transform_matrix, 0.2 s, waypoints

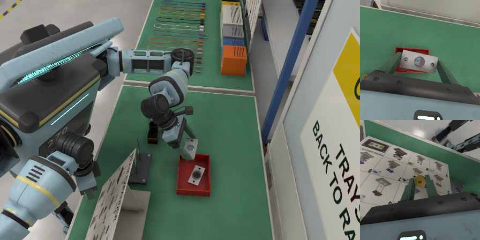R 329 -154 226, 0 0 -100, -81 59 0, 27. L 511 172 214, 59 17 -79, 29 -96 0, 91. Base. Camera 780 -471 1041, -31 63 -71, 88 48 4
right matrix: -0.587 -0.810 0.001 0.329 -0.810 0.587 -0.005 -0.154 0.003 -0.004 -1.000 0.226; gripper: 0.027
left matrix: 0.756 0.289 0.587 0.511 0.231 -0.957 0.175 0.172 0.612 0.003 -0.791 0.214; gripper: 0.091
base: 0.000 0.000 0.000

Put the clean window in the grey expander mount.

right matrix: -0.588 -0.809 0.001 0.329 -0.809 0.588 -0.005 -0.154 0.004 -0.004 -1.000 0.226; gripper: 0.021
left matrix: 0.767 0.249 0.592 0.502 0.198 -0.969 0.150 0.157 0.610 0.002 -0.792 0.220; gripper: 0.080
base: 0.000 0.000 -0.001
